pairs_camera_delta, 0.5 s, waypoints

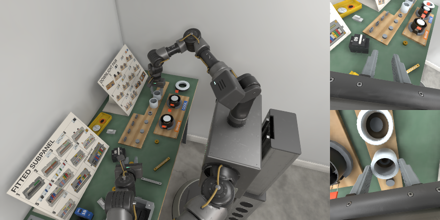R -55 -118 1414, 2 67 75, -96 -19 20, 55. L -154 231 955, -5 -26 96, 100 -6 3, 30. Base. Camera 1024, -2 -66 -75

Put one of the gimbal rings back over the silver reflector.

R: position x=+10 y=-46 z=-61 rotation rx=-0.5 ry=-13.8 rz=-15.1 grip=-10 | L: position x=+0 y=+0 z=+0 | base forward=+0 left=+0 turn_left=+0.0
